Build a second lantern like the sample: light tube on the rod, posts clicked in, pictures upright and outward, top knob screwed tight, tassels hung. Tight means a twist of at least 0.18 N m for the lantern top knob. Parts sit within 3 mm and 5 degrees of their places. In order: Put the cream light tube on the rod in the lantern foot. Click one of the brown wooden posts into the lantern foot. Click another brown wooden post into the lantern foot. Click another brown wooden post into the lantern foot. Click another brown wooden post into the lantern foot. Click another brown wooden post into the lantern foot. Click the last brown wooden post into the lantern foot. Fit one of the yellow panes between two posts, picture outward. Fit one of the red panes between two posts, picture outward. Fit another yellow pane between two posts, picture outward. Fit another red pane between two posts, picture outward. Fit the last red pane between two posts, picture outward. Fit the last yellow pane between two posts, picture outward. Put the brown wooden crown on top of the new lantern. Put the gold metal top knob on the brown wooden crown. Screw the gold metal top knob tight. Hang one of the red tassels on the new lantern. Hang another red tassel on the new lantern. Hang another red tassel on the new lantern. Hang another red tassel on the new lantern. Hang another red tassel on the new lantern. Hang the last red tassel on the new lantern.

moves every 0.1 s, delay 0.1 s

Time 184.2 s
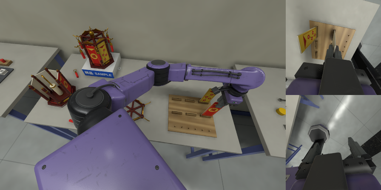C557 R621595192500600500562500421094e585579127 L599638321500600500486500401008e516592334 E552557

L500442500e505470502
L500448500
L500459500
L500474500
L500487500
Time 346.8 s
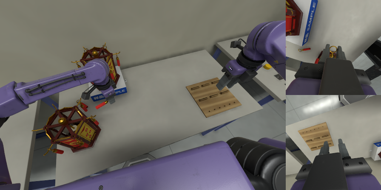C557 R586604325500600500403500476033e631579261 L454633327501600501558500418026e389571273 E486557

L446455485499507501500e469483462
L444459482499507501500e470487458
L442464480499507501500
L439471476499508501500
L438479472500508500500
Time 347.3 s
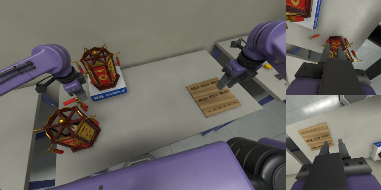C557 R586604325500600500403500476033e631579261 L431616319500600501549500413026e377566258 E486557

L438490467500508500500e479510443
L439502464499507500500
L442514461499507501500
L445523460499507501500
L448526460499507501500
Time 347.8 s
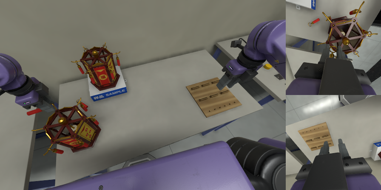C557 R586603325500600500403500476033e632579261 L403615304501600501538501407026e368570230 E486557

L449524461499507501500
L456518466499507500500
L464514472500506500500
L476513482
L487513490500502501500
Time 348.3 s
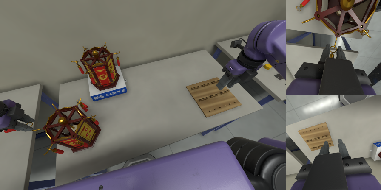C557 R586603325500600500403500476033e632579261 L382624288501600501528500404026e369574206 E486557

L495509497
hold
L500501500
hold
hold
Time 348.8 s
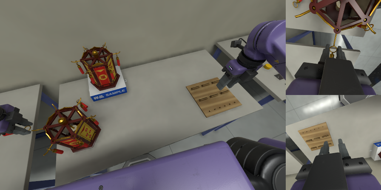C557 R586603325500600500403500476033e631579261 L380627286500600500526501404026e370575202 E486557

Re500504502 L502506500499500500507e500506501
L503511500
L504514500
L503512500
L502511500
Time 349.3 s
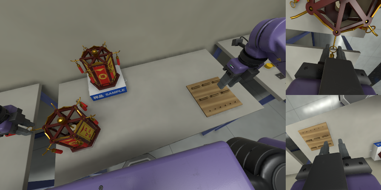C557 R586602325500600500403500476033e631579261 L381630286500600499526500404026e370575203 E486557

L502510500
L502509501
L502508501
L502507501
L503506501500500500507
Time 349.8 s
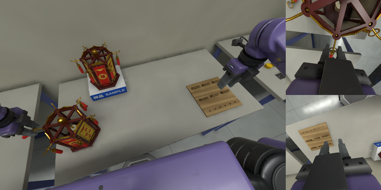C557 R586602325500600500403500476033e631579262 L382634286500600500526500404027e370575203 E486557

L504505501
L505504501
hold
hold
L500499500
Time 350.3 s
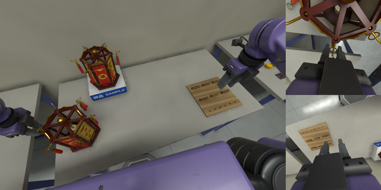C557 R586602325500600500403500476033e631579262 L384635287500600500527500404027e369575204 E486557

L501497500
L504496501
L507497502
L507499502
L504501501
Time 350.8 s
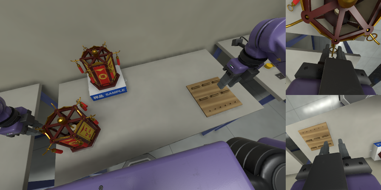C557 R586602325500600500403500476033e631579262 L385634287500600500526500404026e369575205 E486557

hold
hold
hold
hold
L500501500500501500500
L499503500500502500500
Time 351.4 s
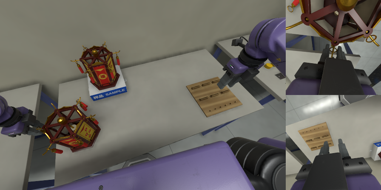C557 R586602325500600500403500476033e631579262 L386635287500600500526500404026e369575205 E486557

hold
L499501499499501500510
L500500499499500500507
L500498500
L500488500
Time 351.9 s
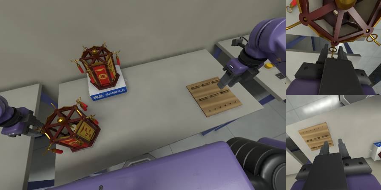C557 R586602325500600500403500476033e631579262 L386636287500600499525499403033e369575206 E486557

L500478501501499500509
L498473506501495501500
L497474513500489500500
L494478524500482500500
L492482532500475500500
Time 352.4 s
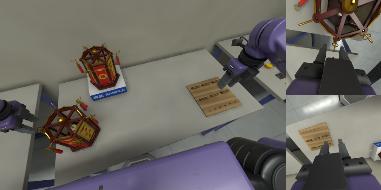C557 R586602325500600500403500476033e631579262 L385625290500600499533499406042e369575208 E486557

L491485538500470500500
L492487539500468500500
L493490540500467500500
L494494539500467500500
L496500539501466500500e503496535
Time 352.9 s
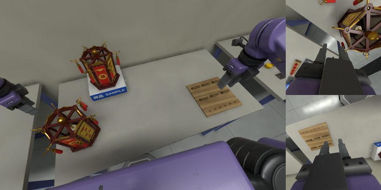C557 R586602325500600500403500476033e631579262 L381619308501600499574499433042e367571224 E486557

L499506538501466501500e505499534
L502515536501466501500
L504522534500467501500
L506529531501467500500
L507534529501467500500
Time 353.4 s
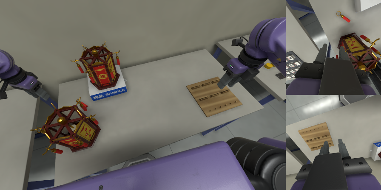C557 R586602325500600500403500476033e631579261 L382626326501600499599499487042e371570244 E486557

L507538527501466500500
L507540526501466500500e510511526
L507542525501466501500e511514526
L508544524501467501500
L508545523500467500500
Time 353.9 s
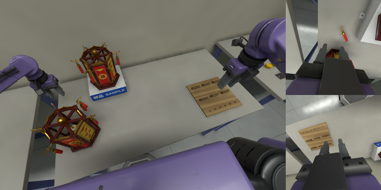C557 R586602325500600500403500476033e631579261 L385642338500600500593500536042e375573254 E486557

L508546522501467500500
L507545520501468500500
L506543518501470501500e519518523
L505535514501475501500e516518517
L504527510501482500500
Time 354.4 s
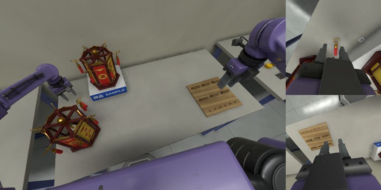C557 R586602325500600500403500476033e631579261 L388663348500600500563500578042e383580267 E486557

L502515506501490500500
L501507502
hold
L500500499
hold
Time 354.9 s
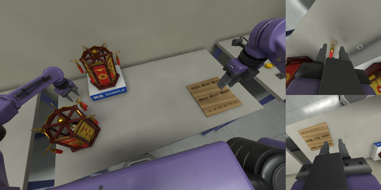C557 R586602325500600500403500476033e631579262 L389668350500600500552500585042e387584271 E486557

L500502500
L501512500
L503522499499500500500
L503528499
L502527499
L501517500
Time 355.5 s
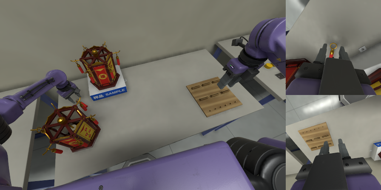C557 R586602325500600500403500476033e631579262 L390675349500600499553500585042e389587272 E486557

L500507500500500500460
L500501500501500500460
L500500500500500500462
hold
L500498500500501500500
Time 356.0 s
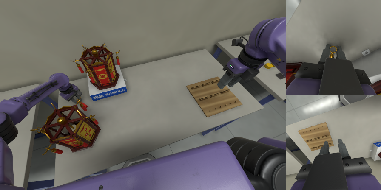C557 R586602325500600500403500476033e631579262 L390679350500600500553500585026e391589274 E486557

L500490499500503500500
L499480498500506500500e491492493
L498472497500514500500
L497469495500522500500
L497466494500529500500
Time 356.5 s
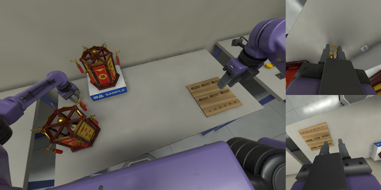C557 R586602325500600500403500476033e631579261 L390673349500600500560500580026e388586271 E486557

L497465492500532500500
L498466492500533500500e487489487
L498468491500533500500e488492487
L498470491499534500500
L497471491499534500500
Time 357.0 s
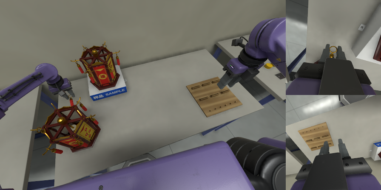C557 R586602325500600500403500476033e631579262 L389657345500600501591500541026e381580265 E486557

L498472491499534500500
L499474491500533500500
L499476490500533500500e493496489
L499477490500534500500e493499489
L499479489500534500500
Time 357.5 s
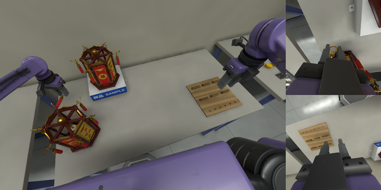C557 R586602325500600500403500476033e631579261 L388644341500600501599500487026e377575259 E486557

L499480489500534500500
L499481489499533500500
L500482489499534500500
L500484489499534500500
L500485489500534500500e495499490
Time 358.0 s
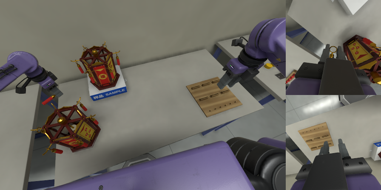C557 R586602325500600500403500476033e631579261 L388635336500600500577500436026e374574253 E486557

L500487489500533500500e495502489
L501488488500533500500e495502489
L500489488500534500500e496500490
L501489488500534500500e495501489
L501491487500534500500
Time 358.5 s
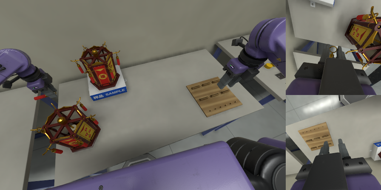C557 R586602325500600500403500476033e631579262 L388629331500600501532501405026e372574248 E486557

L501492487500533500500
L501493487499534500500
L501494487499534500500
L501495487500534500500
L502496487500533500500
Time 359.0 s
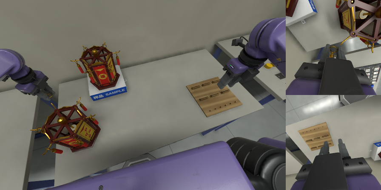C557 R586602325500600500403500476033e631579262 L388624324500600500471500404026e370574241 E486557

L502497487500531500500
L502498488500529500500
L501503491500522500500e497505492
L501508494500514500500e500506495
L500508497499507500500e501505499
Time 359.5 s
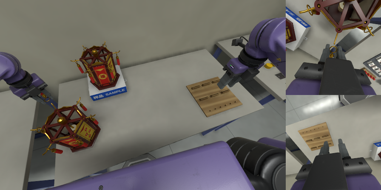C557 R586602325500600500403500476033e631579262 L389623319500600501434501425026e369574238 E486557

hold
hold
hold
hold
L501505500501499500507
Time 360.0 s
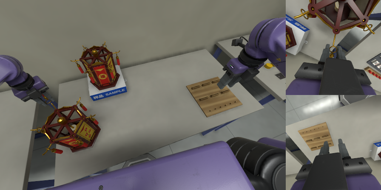C557 R586602325500600500403500476033e631579262 L389626318500600500429500429026e369575237 E486557

L502511499
L502514498
L502513498
L502511498
L502510498
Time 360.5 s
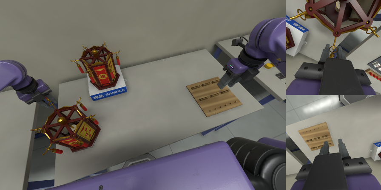C557 R586602325500600500403500476033e631579262 L390631318500600500430500429026e369576236 E486557

L501509499
L501508499
L502507498
L503506497500500500507
L503505497
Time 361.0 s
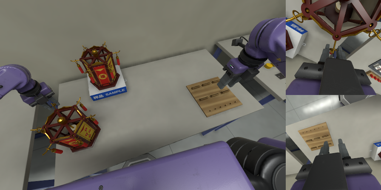C557 R586602325500600500403500476033e631579262 L391634317500600500430500429027e369577236 E486557

L503504497
L502503498
L501502499500500500500
L500499499
L501497499
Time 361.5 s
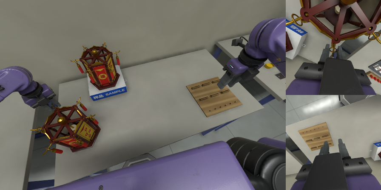C557 R586602325500600500403500476033e631579262 L392635316500600501430500429027e368577235 E486557

L503496497
L505497495
L505499495
L502501498
hold
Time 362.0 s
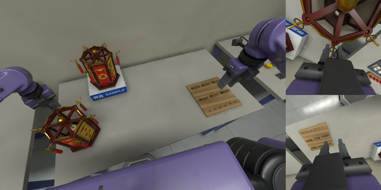C557 R586602325500600500403500476033e631579262 L393634314500600501430500429026e368577234 E486557

L500501500
hold
hold
hold
L500501500500498500500
L499503500500496500500
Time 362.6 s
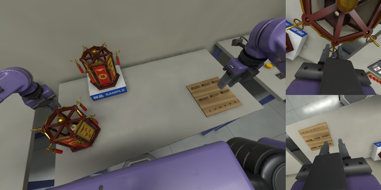C557 R586602325500600500403500476033e631579262 L393635314500600501430500429026e368577234 E486557

L500503500500496500500
L500501500500498500510
L500500500500499500507
hold
hold
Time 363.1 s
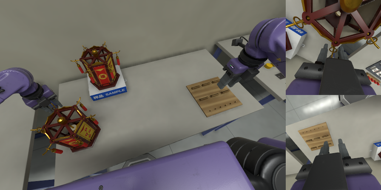C557 R586602325500600500403500476033e631579262 L393635314500600500433500426033e368577234 E486557

L500498500
L500490500
L500480501500500500527
L496472504
L491469509
